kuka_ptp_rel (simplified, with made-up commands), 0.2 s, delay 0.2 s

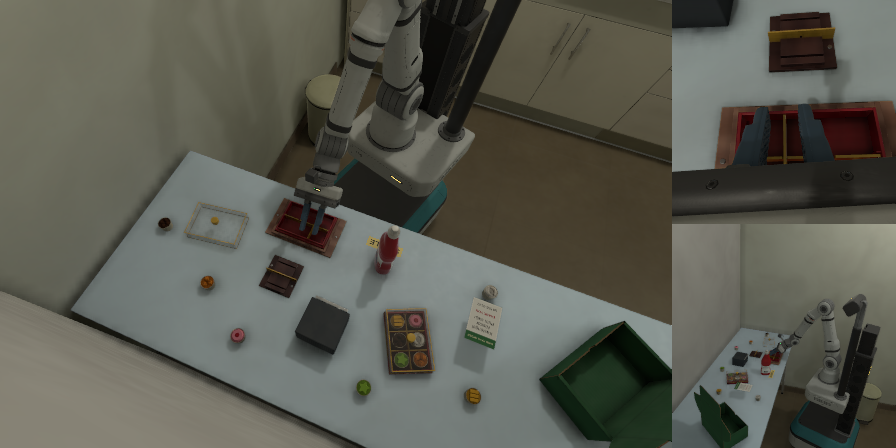R joints -1 11 142 -37 -25 -159, 531 67 750, 70 27 -66, 36 -93 -1, 24. Torso joints 256. Base. Camera 841 390 1618, -37 -28 -88, -65 76 3

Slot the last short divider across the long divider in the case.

PTP_REL {A1 2.24, A2 1.74, A3 -3.09, A4 -13.52, A5 -3.14, A6 6.53}
